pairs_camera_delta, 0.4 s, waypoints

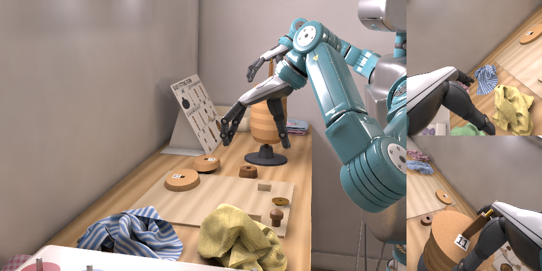R 238 -195 1735, -5 100 8, -99 -4 -14, 96, tips 15 -23 117, 21 117 118, 5 117 119. L 107 10 969, -2 97 24, 98 7 -21, 96, tips 15 12 123, 21 -106 124, 4 -106 125. Base. Camera 1289, 2 -97 -24

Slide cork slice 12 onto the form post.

R: position x=+4 y=-40 z=-61 rotation rx=+0.0 ry=+0.1 rz=-0.3 thumb thumb_x=+1 thumb_y=+0 thumb_z=+0 index index_x=+0 index_y=+0 index_z=-1 middle middle_x=+0 middle_y=+1 middle_z=-1 | L: position x=+0 y=+0 z=+0 rotation rx=-0.1 ry=+0.0 rz=+0.0 | base forward=+0 left=+0 turn_left=+0.0
